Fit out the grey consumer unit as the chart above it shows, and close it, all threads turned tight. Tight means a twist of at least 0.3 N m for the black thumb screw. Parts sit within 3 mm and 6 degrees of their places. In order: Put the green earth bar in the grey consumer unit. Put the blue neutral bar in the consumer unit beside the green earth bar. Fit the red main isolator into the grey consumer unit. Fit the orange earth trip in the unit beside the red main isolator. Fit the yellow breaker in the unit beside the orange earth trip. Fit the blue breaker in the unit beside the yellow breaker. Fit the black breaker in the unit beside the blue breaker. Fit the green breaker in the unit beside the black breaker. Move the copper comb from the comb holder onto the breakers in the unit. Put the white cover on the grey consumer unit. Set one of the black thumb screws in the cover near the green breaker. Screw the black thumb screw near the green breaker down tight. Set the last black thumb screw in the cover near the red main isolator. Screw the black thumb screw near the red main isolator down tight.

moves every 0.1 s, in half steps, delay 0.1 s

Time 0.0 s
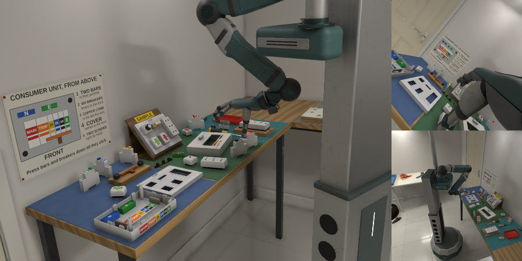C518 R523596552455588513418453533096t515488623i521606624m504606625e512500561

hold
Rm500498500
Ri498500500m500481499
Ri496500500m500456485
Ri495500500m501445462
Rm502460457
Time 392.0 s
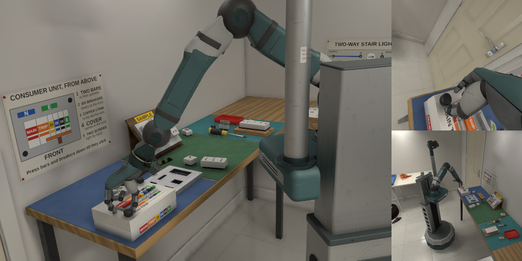C518 R441626473500600503400501493021t514521624i515572625m507544574e525504479

R495500462494500501500t505502500
R512500470t507507500
R534500483t508510500
R540500500t503506499
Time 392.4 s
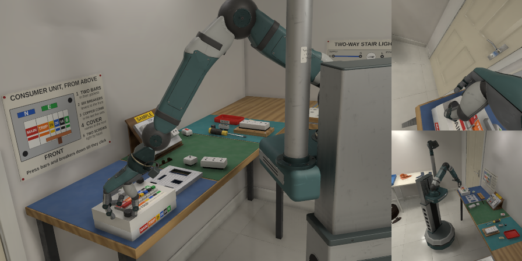C518 R443626466500600500400500493023t515520625i515572625m507544574e526503476

R535498515t500501500
R516500524504500499500t498499500
R502500528504500499500
R505500536504500499500
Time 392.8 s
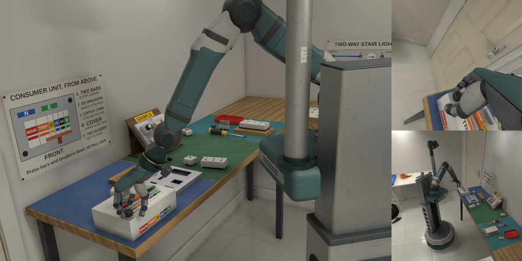C518 R449626469500600501400500493021t516522624i516574626m507544574e528501477

R508500539504500499500
R488500532504500499500i499494499
R464500517i500495499
R460502500500500500500i500499500
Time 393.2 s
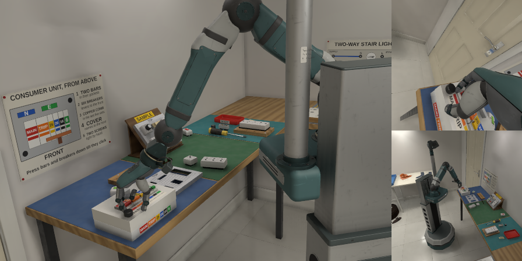C518 R447626476500600504400500493021t515522624i515572625m507544574e526502480

R468500486498500500500
R486498476496500501500i500501500
R498498472496500501500
R497500466496500501500
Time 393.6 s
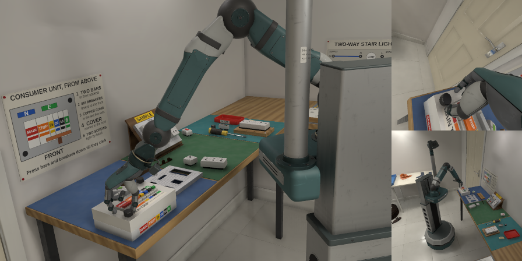C518 R441626473500600503400500493021t513521624i515572625m507544574e525504479

R495500462494500501500t505502500
R512500470t507506500
R532500483t507510499
R541500502
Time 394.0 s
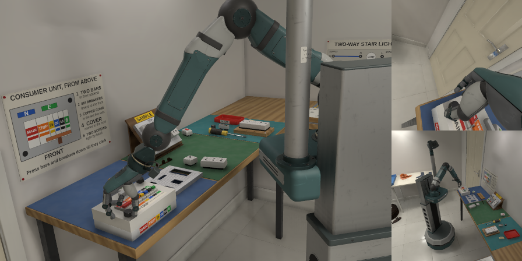C518 R442626467500600500400500493025t514518625i515572625m507544574e525504476

R535498515t500501500
R518500524502500500500t498499500
R502500528504500499500
R505500536504500499500t499499500
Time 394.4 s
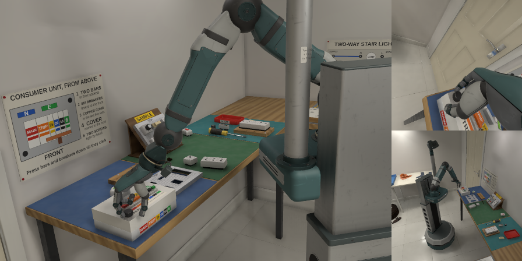C518 R448626469499600501400499493022t516522624i515575625m507544574e528501478

R508500539506500499500i500495500
R488500532
R464500515i500495500
R459502498i500499500
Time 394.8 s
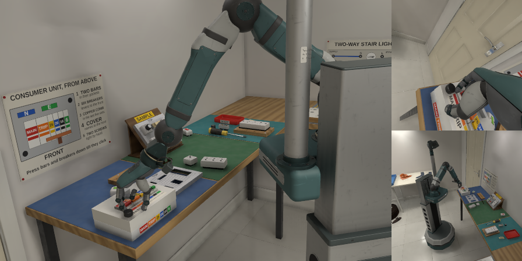C518 R447626476500600504400500493021t515521624i515572625m507544574e526502480

R468500486498500500500i500501500
R485498478496500501500
R498498472496500501500
R497500466496500501500
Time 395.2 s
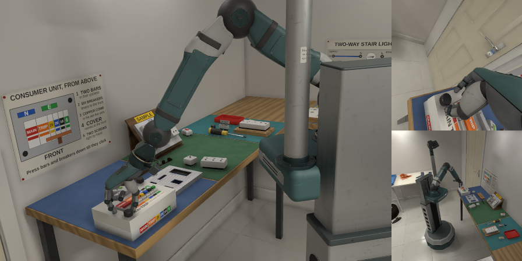C518 R441626473500600503400500493023t512520624i515572625m507544574e525504478

R495500462494500501500
R512500470t507507500
R532500481t508511500
R529498494498500500500t503506500
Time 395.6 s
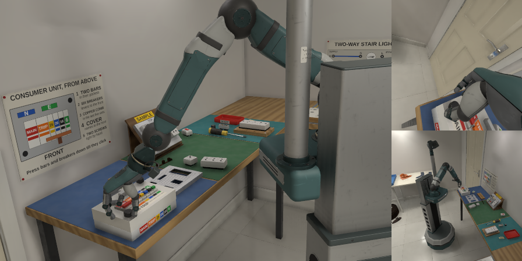C518 R442626467500600500400500493025t514518624i515572625m507544574e525504476

R512498498t500501500
Rt498499500
Rt498498500
R504500501
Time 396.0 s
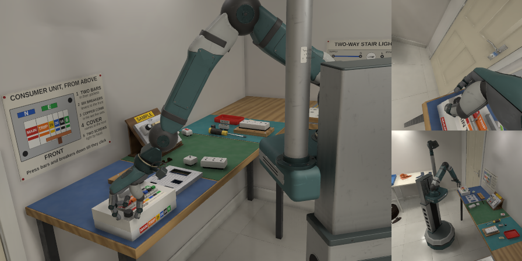C518 R446626466500600499400500493020t516523624i515572625m507544574e526502476

R513498508
R521500517502500500500
R516500526504500499500
R504498530504500499500
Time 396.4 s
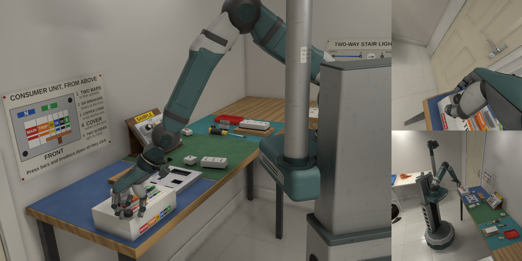C518 R448626468500600500400500493021t515521624i515572625m507544574e527501477

R505500534504500499500
R507500537504500499500i499495499
R488500532504500499500i499493499
R464500517i500494499
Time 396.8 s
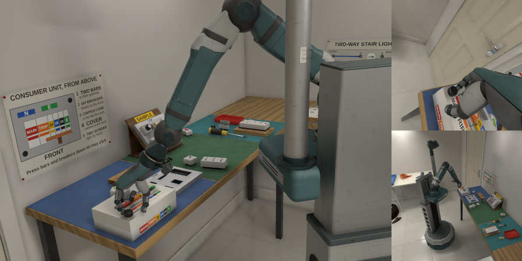C518 R449626474500600503400500493023t515521624i515576626m507544574e528501479

R458500500500500500500i500499500
R468500486498500500500i500501500
R487498478496500501500
R498498472496500501500
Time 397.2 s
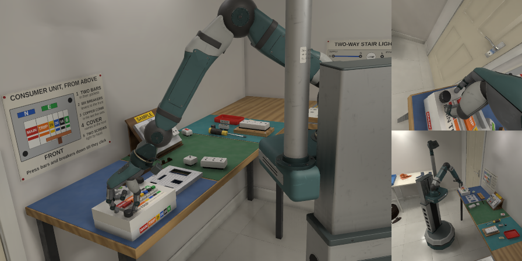C518 R441626474500600503400501493021t515521624i515572625m507544574e525504479

R497500466496500501500
R495500462494500501500t505503500
R512500470t507507500
R532500483t507510499
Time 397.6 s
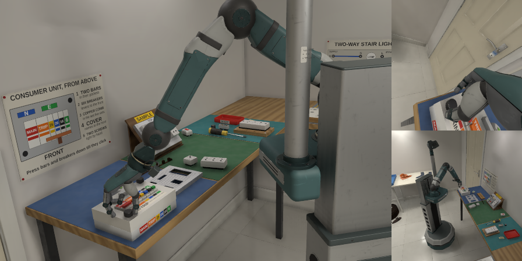C518 R442626467500600500400500493028t513515625i515572625m507544574e525504476

R541500502
R535498515t499501500
R518500524502500500500t498499500
R502500528504500499500
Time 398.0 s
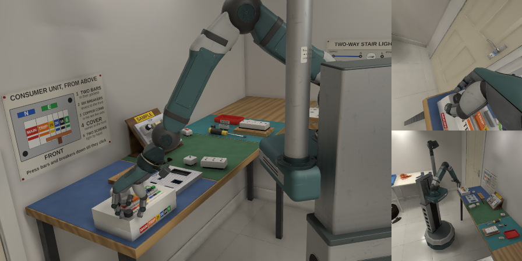C518 R449626468500600500400500493021t516523624i515574625m507544574e528501477

R505500536504500499500t499499500
R508500539504500499500i500495500
R488500532504500499500i500494500
R464500515
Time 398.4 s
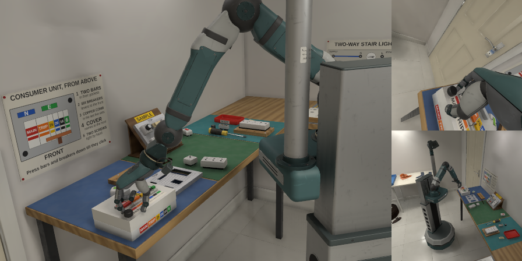C518 R449626475500600504400500493021t515522624i515573625m507544574e527501480

R460500500i500499500
R468500486498500500500i500501500
R487500478496500501500
R498500472496500501500
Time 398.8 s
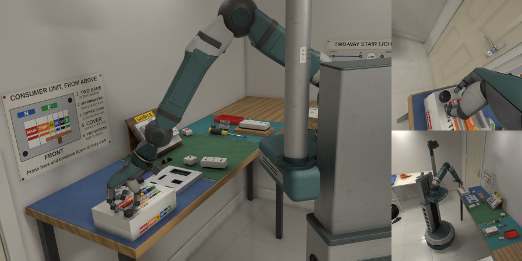C518 R442626475500600504400500493021t515521624i515572625m507544574e525504480

R497500466496500501500
R495498462494500501500t505502501
R512498470t508506501
R532500483t508510500
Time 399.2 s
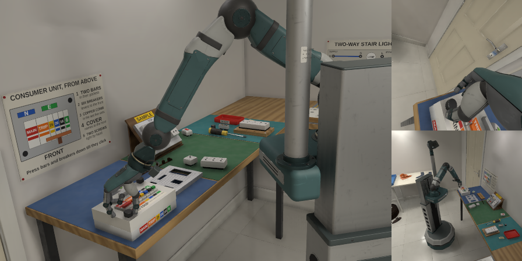C518 R442626467500600500400500493028t512515625i515572626m507544574e525504476

R540500500
R535498515t499501500
R518500524504500499500t498499500
R502500528504500499500
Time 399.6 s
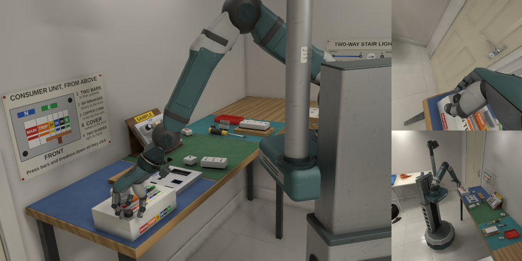C518 R448626468500600500400500493020t517523625i515572626m507544574e527501477

R505502536504500499500
R508502539504500499500i499495499
R488500532504500499500
R466500519
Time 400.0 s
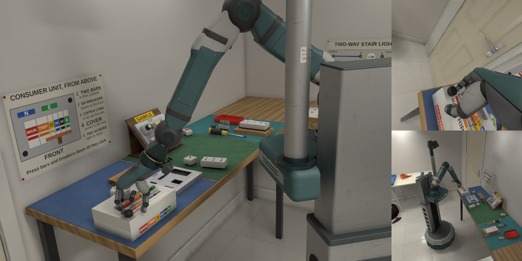C518 R449626474499600503400500493023t515522625i515575626m507544574e528501479

R471500508i501499500
Ri501500501
hold
R502500500500500500500
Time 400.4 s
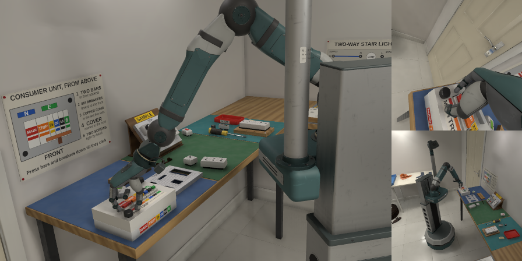C518 R444626477500600505400500493021t515522625i516572626m507544574e526503480

hold
R502500488498500500500
R505500477500496500500t500501500
R506500471512476502500
